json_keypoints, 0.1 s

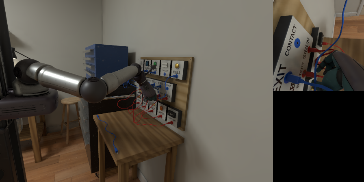R 729 -65 218, 69 42 -59, 0 -82 -58, 11, tips 15 29 124, 15 65 125, 7 43 74, -10 40 66, -21 40 59. Base. Camera 200 -785 456, 46 86 -23, 89 -46 4
{"arm": {"points": [646.2, -116.0, 289.1, 728.7, -52.9, 227.0, 728.7, -77.9, 209.2], "thumb": [15.1, 28.6, 124.1], "index": [15.0, 65.1, 125.1], "middle": [6.5, 43.4, 74.0], "ring": [-9.7, 40.2, 66.0], "little": [-21.2, 39.6, 59.5]}, "base": [0.0, 0.0, 0.000]}

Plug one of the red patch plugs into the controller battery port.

{"arm": {"points": [645.7, -115.6, 289.5, 728.3, -52.9, 227.4, 728.4, -76.9, 210.3], "thumb": [15.0, 30.7, 124.1], "index": [14.9, 62.5, 125.0], "middle": [6.4, 43.5, 74.2], "ring": [-9.7, 40.1, 65.5], "little": [-21.0, 39.6, 59.5]}}
